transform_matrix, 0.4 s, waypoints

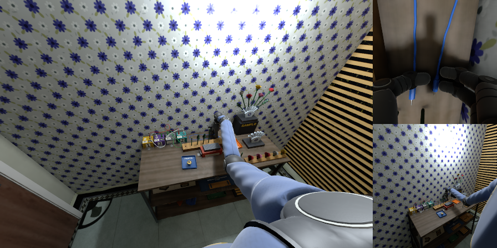R 927 -625 5, 12 -3 -99, 97 -19 13, 16, tips 0 -20 158, 15 19 160, -15 19 160. Base. Head -20 38. Camera 138 -37 900, 74 -27 -62, -34 -94 0
matrix: 0.191 0.974 0.122 0.927 0.981 -0.190 -0.027 -0.625 -0.003 0.125 -0.992 0.005; gripper: 0.016; thumb: 0.000 -0.020 0.158; index: 0.015 0.019 0.160; middle: -0.015 0.019 0.160
base: 0.000 0.000 0.000
head: -0.352 0.666

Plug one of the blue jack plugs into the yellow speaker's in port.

matrix: 0.188 0.974 0.127 0.927 0.982 -0.186 -0.027 -0.629 -0.003 0.130 -0.992 0.003; gripper: 0.018; thumb: 0.000 -0.022 0.159
